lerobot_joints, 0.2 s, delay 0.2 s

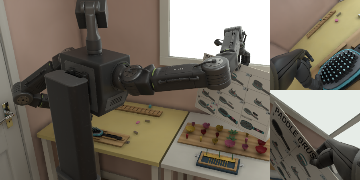R joints 120 70 -106 92 87 -68 23, 557 -404 1282, 0 0 -100, 100 0 0, 0, tips 12 30 105, 16 42 105, 4 41 103, -11 38 102, -23 41 92. L joints -55 37 6 123 -5 -39 56, 229 355 848, -1 -1 -100, -95 -33 1, 27, tips 12 -12 90, 13 -68 91, 6 -37 62, -8 -34 56, -18 -33 50. Torso joints 870. Base. Camera -708 -958 1758, 66 64 -40, 68 -73 -4
{"right_j1.pos": 120.5, "right_j2.pos": 70.4, "right_j3.pos": -105.5, "right_j4.pos": 92.1, "right_j5.pos": 86.5, "right_j6.pos": -68.3, "right_j7.pos": 22.6, "right_grip.pos": 0, "right_thumb_x.pos": 12.1, "right_thumb_y.pos": 30.2, "right_thumb_z.pos": 104.6, "right_index_x.pos": 16.1, "right_index_y.pos": 41.9, "right_index_z.pos": 105.3, "right_middle_x.pos": 3.7, "right_middle_y.pos": 41.2, "right_middle_z.pos": 102.5, "right_ring_x.pos": -10.9, "right_ring_y.pos": 37.8, "right_ring_z.pos": 101.9, "right_little_x.pos": -23.4, "right_little_y.pos": 41.3, "right_little_z.pos": 91.6, "left_j1.pos": -55.4, "left_j2.pos": 36.7, "left_j3.pos": 6.1, "left_j4.pos": 122.7, "left_j5.pos": -4.8, "left_j6.pos": -38.9, "left_j7.pos": 56.0, "left_grip.pos": 34, "left_thumb_x.pos": 12.2, "left_thumb_y.pos": -12.4, "left_thumb_z.pos": 89.9, "left_index_x.pos": 13.4, "left_index_y.pos": -67.6, "left_index_z.pos": 91.1, "left_middle_x.pos": 5.6, "left_middle_y.pos": -36.9, "left_middle_z.pos": 62.0, "left_ring_x.pos": -8.3, "left_ring_y.pos": -33.7, "left_ring_z.pos": 55.9, "left_little_x.pos": -18.1, "left_little_y.pos": -32.9, "left_little_z.pos": 49.9, "t1.pos": 870.4, "forward.pos": 0.0, "left.pos": 0.0, "turn_left.pos": 0.0}

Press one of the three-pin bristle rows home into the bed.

{"right_j1.pos": 120.6, "right_j2.pos": 70.4, "right_j3.pos": -105.4, "right_j4.pos": 92.1, "right_j5.pos": 86.5, "right_j6.pos": -68.4, "right_j7.pos": 22.6, "right_grip.pos": 0, "right_thumb_x.pos": 12.0, "right_thumb_y.pos": 45.3, "right_thumb_z.pos": 98.5, "right_index_x.pos": 16.3, "right_index_y.pos": 32.2, "right_index_z.pos": 101.7, "right_middle_x.pos": 3.8, "right_middle_y.pos": 39.8, "right_middle_z.pos": 101.8, "right_ring_x.pos": -10.3, "right_ring_y.pos": 35.4, "right_ring_z.pos": 100.9, "right_little_x.pos": -23.3, "right_little_y.pos": 41.2, "right_little_z.pos": 91.5, "left_j1.pos": -56.2, "left_j2.pos": 37.0, "left_j3.pos": 6.3, "left_j4.pos": 123.5, "left_j5.pos": -5.8, "left_j6.pos": -38.9, "left_j7.pos": 57.2, "left_grip.pos": 38, "left_thumb_x.pos": 14.1, "left_thumb_y.pos": -8.9, "left_thumb_z.pos": 91.2, "left_index_x.pos": 13.4, "left_index_y.pos": -67.8, "left_index_z.pos": 91.2, "left_middle_x.pos": 5.5, "left_middle_y.pos": -36.3, "left_middle_z.pos": 61.6, "left_ring_x.pos": -8.4, "left_ring_y.pos": -33.0, "left_ring_z.pos": 55.4, "left_little_x.pos": -17.5, "left_little_y.pos": -32.9, "left_little_z.pos": 49.2, "t1.pos": 870.2, "forward.pos": 0.1, "left.pos": 0.2, "turn_left.pos": 0.0}
